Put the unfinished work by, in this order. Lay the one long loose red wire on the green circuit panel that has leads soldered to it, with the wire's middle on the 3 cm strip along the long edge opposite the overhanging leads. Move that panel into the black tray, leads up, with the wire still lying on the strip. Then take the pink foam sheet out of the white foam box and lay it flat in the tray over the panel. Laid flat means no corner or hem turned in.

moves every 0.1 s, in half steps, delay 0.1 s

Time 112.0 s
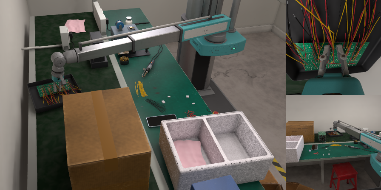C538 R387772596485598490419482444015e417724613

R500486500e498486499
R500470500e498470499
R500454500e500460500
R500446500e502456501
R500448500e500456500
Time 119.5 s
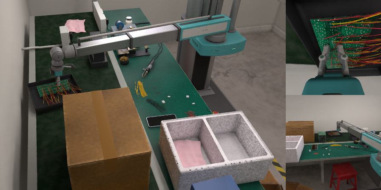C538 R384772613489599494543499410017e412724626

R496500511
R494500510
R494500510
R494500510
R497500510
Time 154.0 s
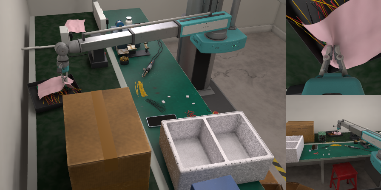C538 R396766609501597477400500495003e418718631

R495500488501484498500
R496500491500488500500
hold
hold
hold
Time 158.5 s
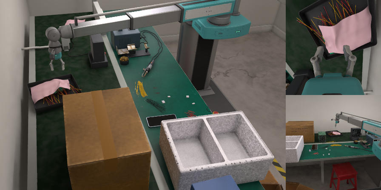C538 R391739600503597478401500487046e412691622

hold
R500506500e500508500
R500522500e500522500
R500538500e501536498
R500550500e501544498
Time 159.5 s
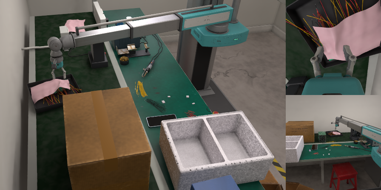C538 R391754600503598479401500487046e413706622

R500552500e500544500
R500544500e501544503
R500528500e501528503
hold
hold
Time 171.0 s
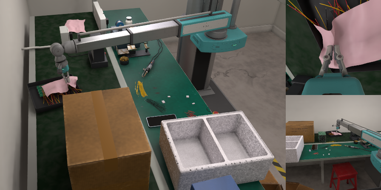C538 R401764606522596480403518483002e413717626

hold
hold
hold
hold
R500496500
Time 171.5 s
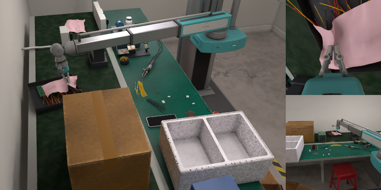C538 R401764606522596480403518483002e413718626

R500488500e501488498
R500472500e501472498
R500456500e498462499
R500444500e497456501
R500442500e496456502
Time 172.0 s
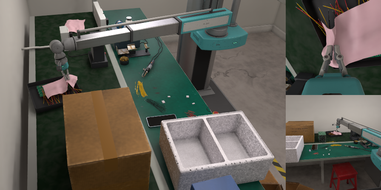C538 R401758606522596480403519483002e413712626

R500444500502500501500e497456501
R500446500e500456500
R500450500e501456498
R500462500e504460498
R500480500e504480498
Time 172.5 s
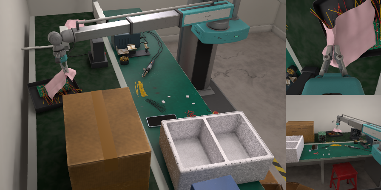C538 R401745606522596480403519483002e413700627

hold
hold
hold
hold
R497500498500500504500
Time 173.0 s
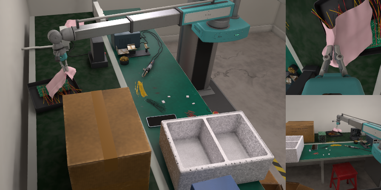C538 R401744606522596481403519484002e413697626

R493502496498502511500
R491504495498502515500
R488504493498502520500
R483502490496502526500
R480500490495502532500
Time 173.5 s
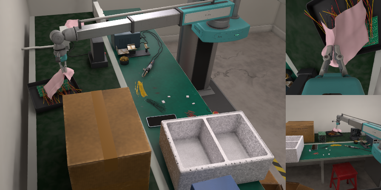C538 R398745604509597479401505485002e416697626

R478496489494504534500
R478494489494504534500
R478490489494504534500
R478486489494504534500
R478482489492504533500
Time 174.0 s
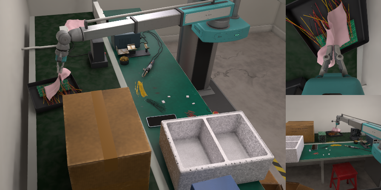C538 R392743602478594474404474489002e425697626

R479478488492502533500
R479476488494502534500
R479472488494504534500
R478470489492504533500
R478466489492504533500
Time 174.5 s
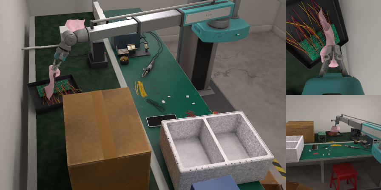C538 R386737598450581470416446494002e433697625

R477464488492504533500
R475464487492504530500
R462476482494502518500
R451490478499500506500
R454498480
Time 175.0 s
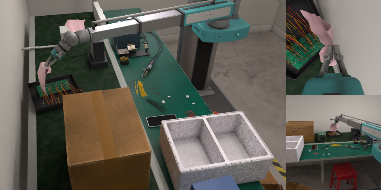C538 R378729594432565467431428500002e435697623

R469498486500500500500
R485498494
hold
R500500500
hold
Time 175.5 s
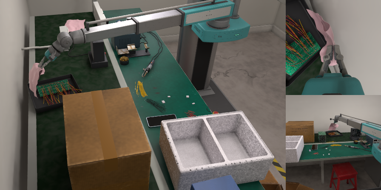C538 R372729592432566467431428500002e428697620

hold
hold
hold
hold
hold
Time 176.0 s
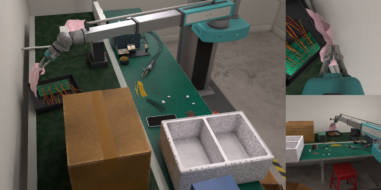C538 R372729592432566467431428500002e428697620

R500502500
R500510500e500512500
R500526500e500528500
R500540500e500538500
R500548500e498544499
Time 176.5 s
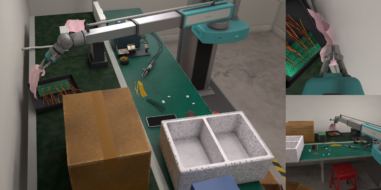C538 R372733592432565467431428500002e428700620

R500542500e500544500
R500530500e500532500
hold
hold
R500498500
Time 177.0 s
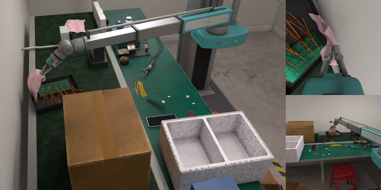C538 R372741592432565467431428500002e428709620

hold
hold
R502500501
R505506503502500497500
R509512505502500492500
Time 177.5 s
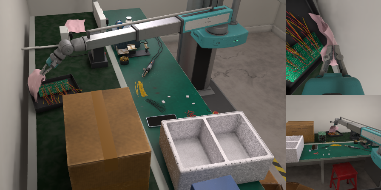C538 R372741592432566467430428499002e428708620

R514518508504500486500
R519524511505498480500
R524528514506498474500
R528532516507498469500
R530530516506498466500
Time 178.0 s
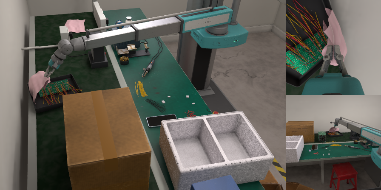C538 R377747595445578470419442496002e427709621

R530528516506498466500
R528526516506498466500
R528524516506498466500
R528518516506498466500
R529514517506498466500
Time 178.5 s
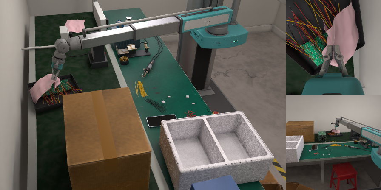C538 R385754599473593474405470492002e422709624

R529512517506498466500
R528508516505498468500
R528504516503498467500
R528500516503498467500
R524498514503498472500
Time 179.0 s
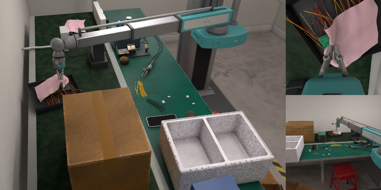C538 R393756604503597477401500489002e415709626

R522496511503498476500
R515496509503500483500
R510496506503500488500
hold
R502498501499500497500
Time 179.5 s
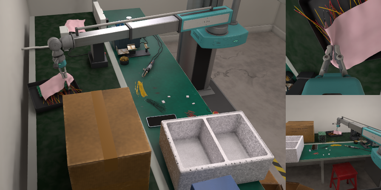C538 R398756606520596480402518488002e411709627

hold
hold
hold
R498508499e498508499
R500518500e498518499
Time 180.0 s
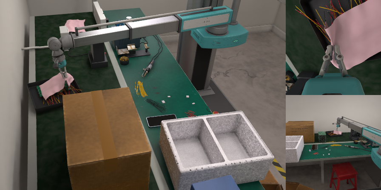C538 R398756606521596479402519488002e411709627

R500522500e500522500
R500514500e500514500
hold
hold
R507498504
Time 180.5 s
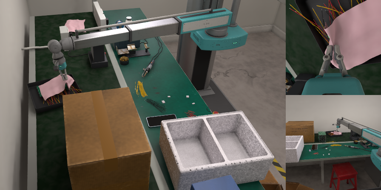C538 R398759606521596479402519488002e410713627

R510500506
R509500505
hold
R500500500
hold
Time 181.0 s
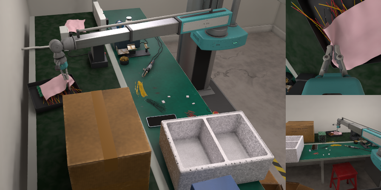C538 R399759607521596479402518488002e412712628

R500500500500500500512
hold
hold
hold
R500500500500500500514
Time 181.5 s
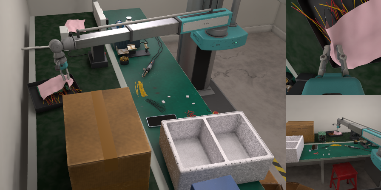C538 R399759607521596479402518488015e412712628

hold
hold
hold
R500500500500500500516
hold
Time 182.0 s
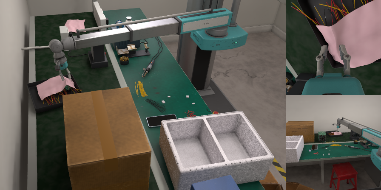C538 R399759607521596479402518488029e412712628

hold
hold
R500500500500500500515
hold
hold
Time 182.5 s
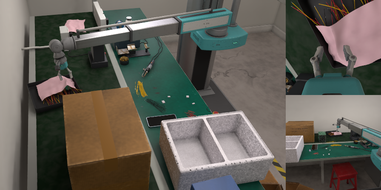C538 R399759607521596479402518488050e412712628

hold
hold
hold
R500496500
R500484500e501484498
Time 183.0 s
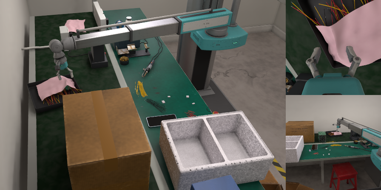C538 R399759607521596479402518488059e412712628

R500468500e501468498
R500454500e498460499
R500444500e497456501
R500442500e496456502
R500444500e497456501
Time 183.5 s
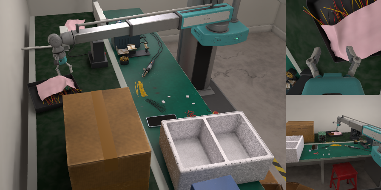C538 R399749607521595479403519488059e412704628

R500444500e500456500
R500444500e500456500
R500446500e500456500
R500454500e502456497
R500468500e505468496
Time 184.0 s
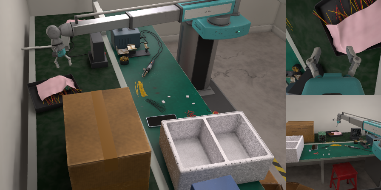C538 R399737607521595479403519488059e412691628

hold
hold
hold
hold
R502498497493500500460
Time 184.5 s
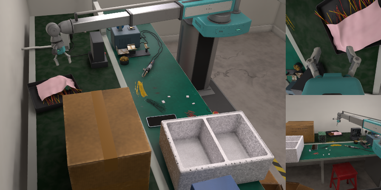C538 R399734607521596479402518488059e412687628

R503494495486500501460
R502490492476500502460
R502484489468502502460
R504480489466502503460
R504476489467502504467
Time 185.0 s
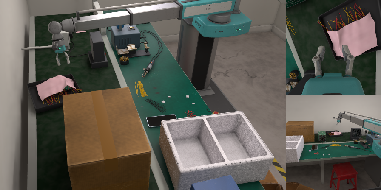C538 R399731605519590461402515486036e413687634

R503478490473504503500
R501482494481504500500
R500490496490500501500
hold
hold
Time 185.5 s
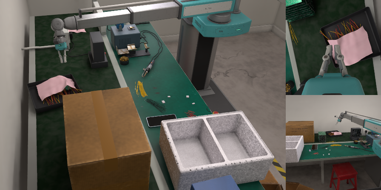C538 R400727603516582445402510485004e415687640

hold
R500502500
R500514500e501514503
R500528500e501530503
R500542500e502538501
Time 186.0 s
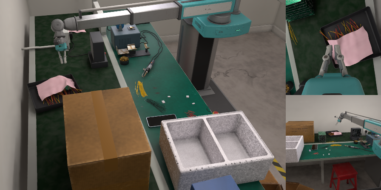C538 R400729603517582445402510485004e415688640

R500552500e502544497
R500556500e502544497
R500554500e501544498
R500552500e502544501
R500552500e502544501
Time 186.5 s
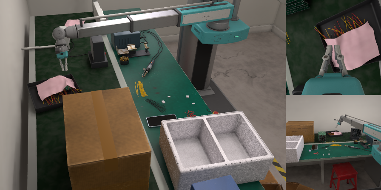C538 R400742603516583446402510485004e415700640

R500554500e502544501
R500552500e502544501
R500552500e502544501
R500546500e501544503
R502534501e500538507
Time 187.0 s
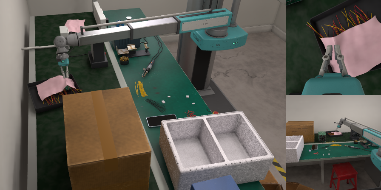C538 R400754603516583446402510485004e415713639

hold
hold
hold
hold
hold
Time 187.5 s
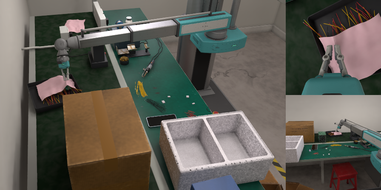C538 R400758603517582445402510485004e415718640

R498504496503502502500
R494510494510502503500
R492516493516502505500
R491518492519504507500
R492518490521504508500
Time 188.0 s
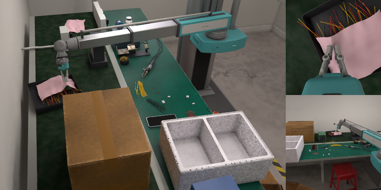C538 R399760602513587452401508488004e416718637

R491518488524502507500
R491516488524502507500
R490514489521504508500
R492512490521502508500
R492512490521502508500
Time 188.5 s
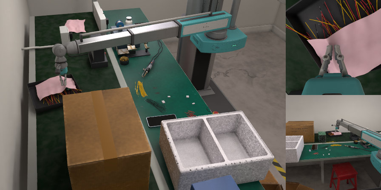C538 R396764599506595470400504492004e416718626

R493508491519502507500
R494504494513502505500
hold
R498500499502500501500
R500500500
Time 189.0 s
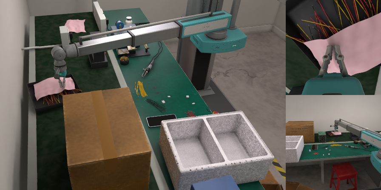C538 R395766598501598482400500493004e417718618

hold
hold
hold
R500492500e500492500
R500482500e500482500
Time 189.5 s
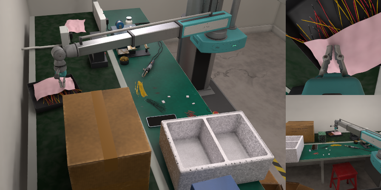C538 R395766598501598482400500493004e417718618

R500478500e500478500
R500486500e500486500
hold
hold
R490500497501500505500
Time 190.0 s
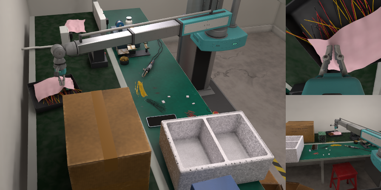C538 R395762598501598482400500493004e417714618

R476500493501502514500
R462498489501502522500
R452494490500504528500
R447492487500504531500
R450490486500504531500
